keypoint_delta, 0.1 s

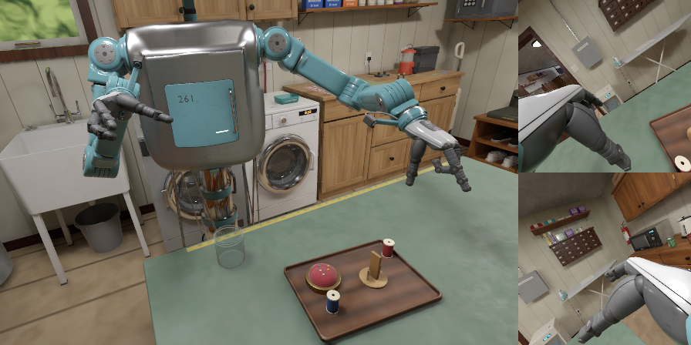R -217 142 506, 81 25 -53, -51 -14 -85, 96, tips 15 -12 123, 21 106 124, 4 106 125. L 352 319 546, 2 94 -35, -49 31 81, 72, tips 15 12 123, 15 -106 124, 6 -44 75. Camera 511, -3 44 90, 100 6 0

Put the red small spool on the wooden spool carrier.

R500500500 L501527495452487514458513511t500500500i500500500m500500500
